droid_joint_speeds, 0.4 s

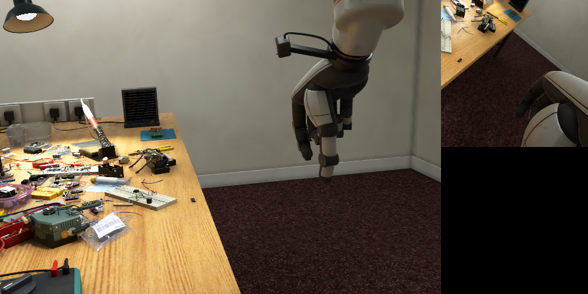R joints -70 8 118 -63 59 84, 340 439 844, 0 0 -100, 100 1 0, 41, tips 22 20 176, 23 102 161, 8 62 106, -14 57 94, -30 55 85. Torso joints 383. Camera -384 711 1064, 96 -14 -24, -16 -99 -5

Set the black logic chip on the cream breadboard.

[0.10, 0.27, -0.36, 0.05, -0.02, -0.17, 0.82, 0.004, 0.025, -0.042, 0.004, -0.020, 0.001, 0.000, 0.000, 0.000, 0.000, 0.000, 0.000, 0.000, 0.000, 0.000, 0.000]
